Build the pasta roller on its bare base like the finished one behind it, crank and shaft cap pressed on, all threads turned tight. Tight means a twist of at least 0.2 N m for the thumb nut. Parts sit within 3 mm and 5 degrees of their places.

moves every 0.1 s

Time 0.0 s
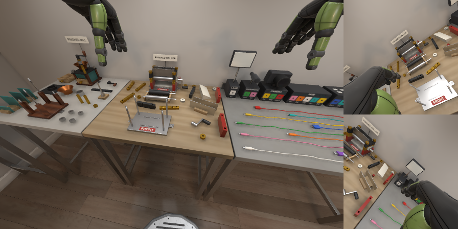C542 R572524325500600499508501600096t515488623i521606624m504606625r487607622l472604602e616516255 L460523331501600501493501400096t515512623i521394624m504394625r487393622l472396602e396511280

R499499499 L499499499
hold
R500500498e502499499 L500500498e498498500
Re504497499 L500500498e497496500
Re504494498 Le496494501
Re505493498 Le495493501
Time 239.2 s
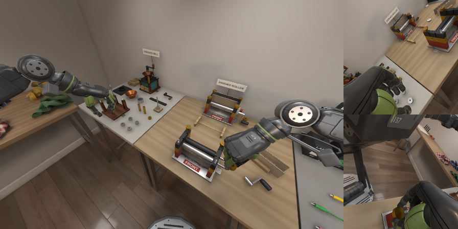C542 R546597293500600499403500478010t514530624i516564625m507545563r490542556l478541551e628550253 L430580340500600500419500442030t515476625i521431626m504431626r487431622l473429609e371548266

R462480526501508500500
R461485527501508500500
R459492527500509501500e474488540
R458498528501509501500e472489538
R459503527501509500500e470492536
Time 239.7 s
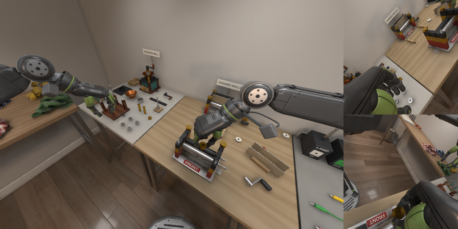C542 R524592308500600499400500494010t514530624i516564625m507545563r490542556l478541551e615544276 L430580340500600500419500442030t515476625i521431626m504431626r487431622l473429609e371548265

R460506527501509500500e469494533
R462507527501509501500t503511497i501489497r500501499l500501499e469495529
R466507524501508501500e470497525
R478510516501505500500
R490512507501502500500
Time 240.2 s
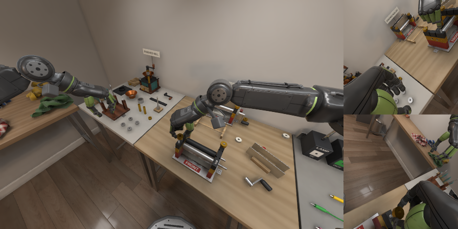C542 R506597320501600499400501507010t516529624i515564625m507545563r490543556l478542550e600542290 L430580339500600500419500442030t515476625i521431626m504431626r487431622l473429609e371548265

R498508502
hold
hold
hold
R501500499
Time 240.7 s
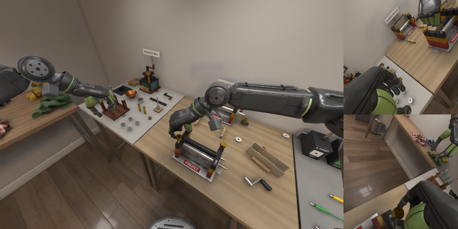C542 R506599321500600500400500507010t516529624i515564625m507545563r490543556l478542550e598543291 L430580340500600500419500442030t515476625i521431626m504431626r487431622l473429609e371549265

R501502499
R502504499499501500500
R502504498t500511497
R501504499500500500500
R501504499
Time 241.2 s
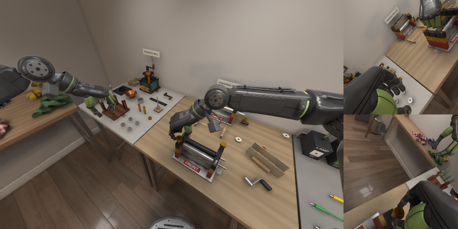C542 R506601321500600499400500508010t515530624i515564625m507545563r490543556l478542550e598544291 L430580340500600500419500442030t515476625i521431626m504431626r487431622l473429609e371549265

R501505499
R501505499
R501504498
hold
R501500499
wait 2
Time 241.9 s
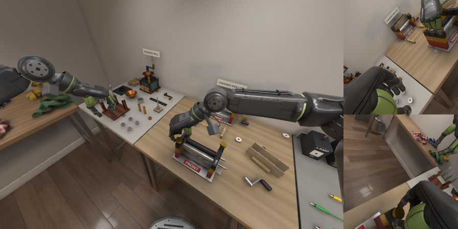C542 R506604321500600499400500508010t515530624i515564625m507545563r490543556l478542550e598546292 L430580340500600500419500442030t515476625i521431626m504431626r487431622l473429609e371549265

Rt501508498i501491498
Rt500503499i500497499
Rt500499500i500501500
Rt500497500i500503500
Rt500495500i500505500
Rt500485500i500515500m500499505r500498504l500498504
Rt500487500i500512500m500500506r500499503l500499503
Rm500500506r500498507l501498506
Rm500500506r500499504l501499502
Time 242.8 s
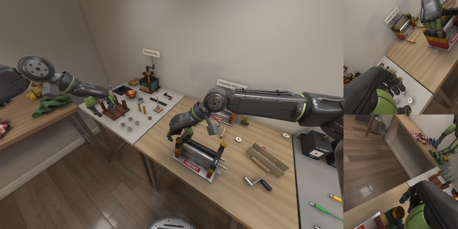C542 R506604321500600499400500508032t514515624i515579625m507544569r490541559l478540554e598546292 L430580340500600500419500442030t515476625i521431626m504431626r487431622l473429609e371548265

Rt501500500m500499505l501498503
Rr500500502l501499503
R504498503
R507498506501500500500r500500502l500500502
R511499507r500500502
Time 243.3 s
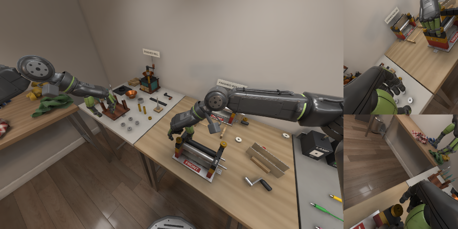C542 R507604322500600499400500508032t515515624i515579625m507543574r490541564l479539558e599546291 L430580340500600500419500442030t515476625i521431626m504431626r487431622l473429609e371549265

R513499505l500500501
R515499502
R516499499e510498492
R515499494
R513499490i501496500
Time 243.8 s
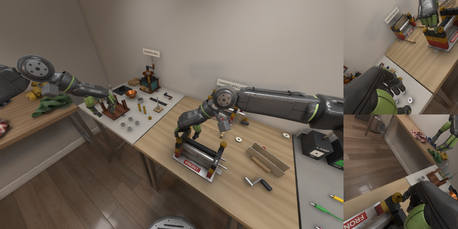C542 R514603324500600500400500508034t515515624i513585625m507543574r490540565l479539559e604546287 L430580339500600500419500442030t515476625i521431626m504431626r487431622l473429609e371548265

R510500486i502493500
R506500481i504490500
R499500478i504487500
R493500476i505486500
R487501476i504491500
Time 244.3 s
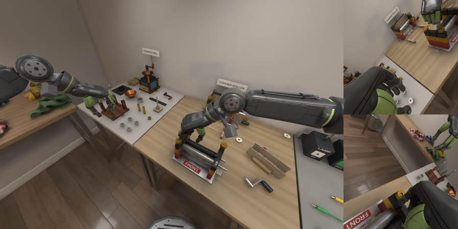C543 R516603318500600500401500510027t515515624i515570624m507543574r490540565l479539559e606545283 L430580338500600500419500442030t515476625i521431626m504431626r487431622l473429609e370548262

R484501489i503504501
R486501504i501506501
R491501513i499506501
R497500515i498507501
R503499515i496505500
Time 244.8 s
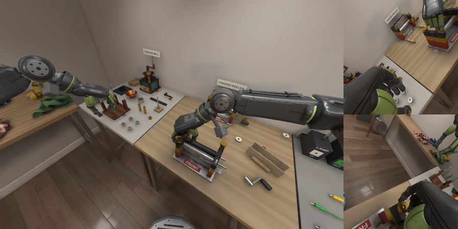C542 R510603320501600499400501507032t515515624i518581626m507543574r490540565l479539559e602546289 L430580340501600500419501442030t515476625i521431626m504431626r487431622l473429609e372548266

R509499511
R512499507
R513499501i499496500
R513499496e508497493
R510499491i501495500e508497493
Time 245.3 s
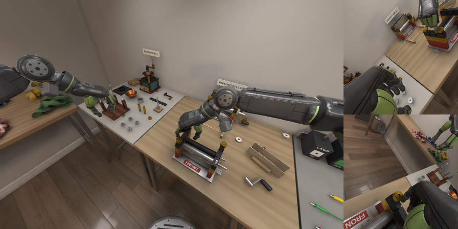C542 R515603324500600500400500508034t515515624i513584625m507543574r490540565l479539559e604547287 L430580339500600500419500442030t515476625i521431626m504431626r487431622l473429609e371548265

R508499487i502493500
R503499482
R498500479i503495500
R492500483i502501500
R488500490i502505500
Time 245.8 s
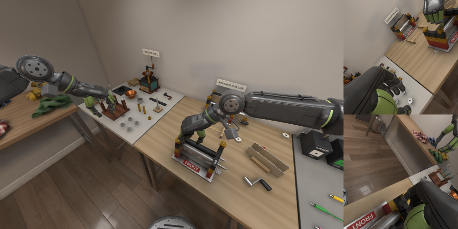C542 R516603318500600500400500508028t515515624i516572625m507543574r490540565l479539559e606546285 L430580339500600500419500442030t515476625i521431626m504431626r487431622l473429609e370549265

R486500498i501507500
R487500504i500507501
R491499509i499508501
R495499512i498508501
R501499514i498505500
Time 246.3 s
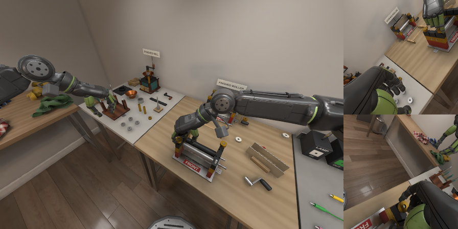C542 R510604320500600499400501507033t515515624i517582626m507543574r490540565l479539559e602546289 L430580340500600500419501442030t515476625i521431626m504431626r487431622l473429609e371549266

R506499513i498500500
R510499509i498498500e501500499
R513499504i498496500e505500496
R513499497i499495500e507499494
R511499492i500494500
